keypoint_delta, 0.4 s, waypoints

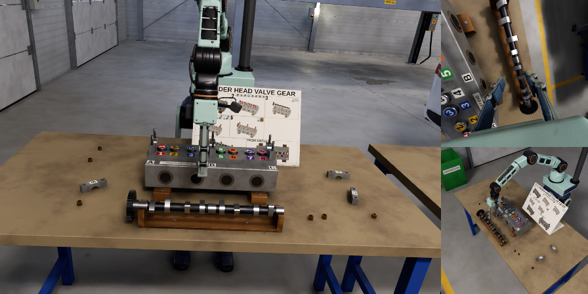R -19 427 854, 1 98 -20, 4 -20 -98, 54. Base. Camera 1387, 3 39 92, 100 -7 0

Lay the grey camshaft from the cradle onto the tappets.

R479558482499500487500493489 B500500500
